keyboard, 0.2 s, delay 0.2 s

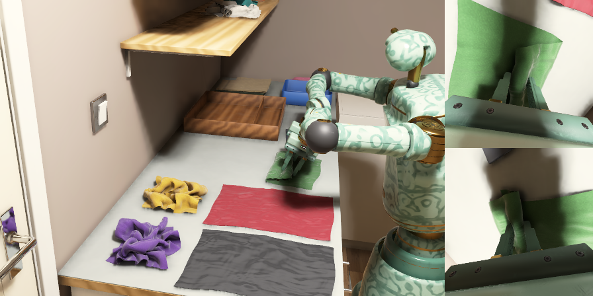R 276 717 1623, -37 92 8, 90 38 -22, 20. L 256 717 1507, -36 93 9, -90 -37 22, 31. Base. Camera 740, 1 39 92, 100 -3 0

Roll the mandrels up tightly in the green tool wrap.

R> x4 L> a1 w1 x8
